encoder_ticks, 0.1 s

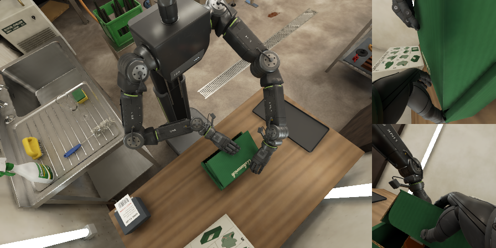R joints 17 37 -60 117 -37 -50 95, 484 -54 137, 56 36 -75, 81 -7 58, 50, tips 14 10 105, 17 73 106, 4 72 105, -10 71 102, -23 75 92. L joints 67 11 -95 48 -69 36 100, 621 -11 65, 33 -1 -94, 4 100 0, 68, tips 12 1 104, 17 -79 105, 3 -80 105, -10 -80 102, -23 -79 90. Torso joints 859. Base. Camera 584 -332 945, -38 21 -90, 65 75 -10
2241,2470,1366,3380,1630,1478,3131,50,14,10,105,17,73,106,4,72,105,-10,71,102,-23,75,92,2814,2170,971,2589,1269,2455,3183,68,12,1,104,17,-79,105,3,-80,105,-10,-80,102,-23,-79,90,859,0,0,2048

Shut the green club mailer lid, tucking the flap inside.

2227,2462,1369,3361,1579,1491,3154,49,13,12,105,17,74,106,4,72,104,-10,71,102,-23,75,92,2814,2169,971,2587,1270,2457,3180,68,12,2,104,18,-80,105,3,-80,105,-10,-81,102,-23,-81,90,859,0,0,2048
